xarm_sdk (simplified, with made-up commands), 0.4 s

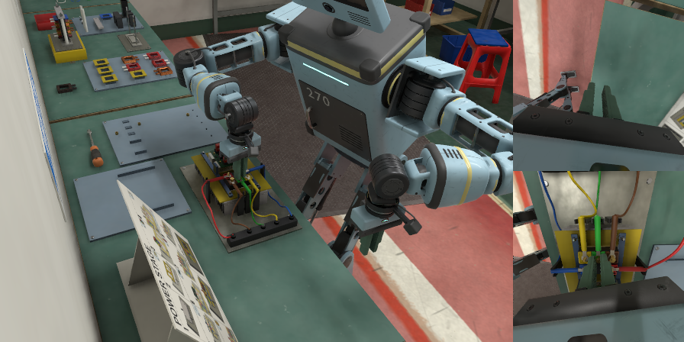R 420 -51 97, 0 0 -100, 100 -5 0, 9. L 400 393 144, 1 0 -100, 96 -28 1, 15. Base. Camera 1088 751 911, -53 -59 -61, -76 65 3
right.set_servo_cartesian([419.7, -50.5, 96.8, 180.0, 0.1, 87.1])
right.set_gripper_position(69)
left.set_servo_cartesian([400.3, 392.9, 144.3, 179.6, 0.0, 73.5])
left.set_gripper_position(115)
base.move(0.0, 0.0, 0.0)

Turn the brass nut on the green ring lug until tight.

right.set_servo_cartesian([419.9, -50.2, 96.9, 180.0, 0.1, 32.5])
right.set_gripper_position(0)
left.set_servo_cartesian([400.3, 392.9, 144.2, 179.6, 0.0, 73.5])
